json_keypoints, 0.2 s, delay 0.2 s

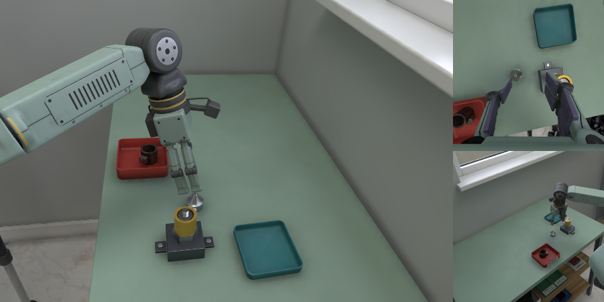R 703 -105 118, 25 -10 -96, -5 -99 9, 63. Camera 694 -641 573, 11 80 -59, 99 -8 8
{"arm": {"points": [672.8, -92.6, 233.5, 705.3, -63.6, 114.2, 701.2, -145.9, 121.8]}}

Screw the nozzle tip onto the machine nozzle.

{"arm": {"points": [704.9, -79.9, 214.2, 709.0, -42.0, 93.2, 717.2, -124.3, 96.0]}}
